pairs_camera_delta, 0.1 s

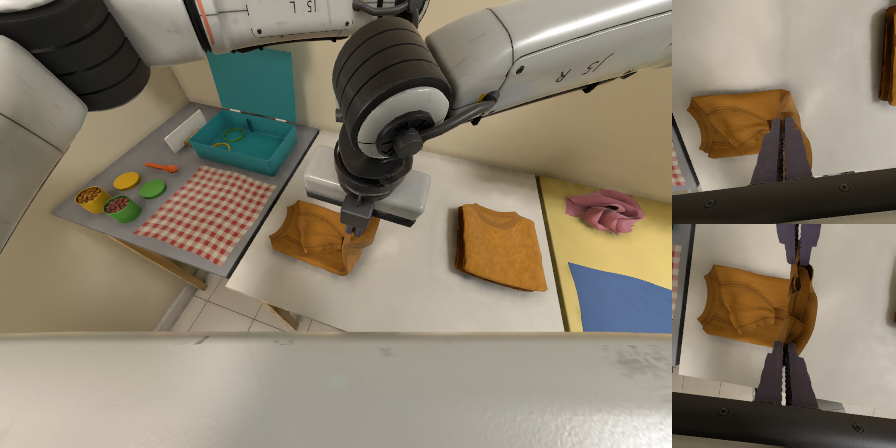R 33 5 388, 0 34 94, 95 30 -11, 5. L 72 -95 452, 3 60 80, 95 23 -21, 4. Base. Head 0 57. Camera 1323, 0 -54 -84

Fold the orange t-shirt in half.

R: position x=+12 y=+1 z=-1 rotation rx=+0.0 ry=+0.8 rz=+1.3 grip=-5 | L: position x=+16 y=+3 z=-2 rotation rx=+0.0 ry=+1.5 rz=+1.4 grip=-1 | base forward=+0 left=+0 turn_left=+1.5
